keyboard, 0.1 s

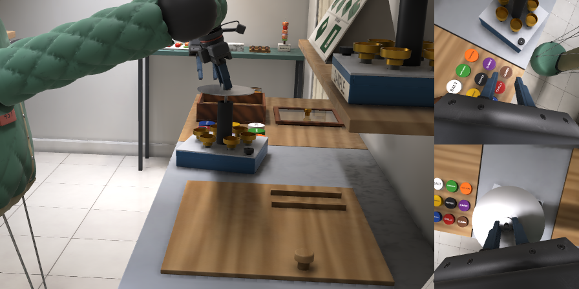R 33 322 1769, 32 94 11, 33 0 -94, 26. L -18 349 2046, 9 88 -47, -98 -1 -19, 37. Base. Camera 547, 1 27 96, 100 -3 0

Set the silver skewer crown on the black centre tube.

R> f3 x10
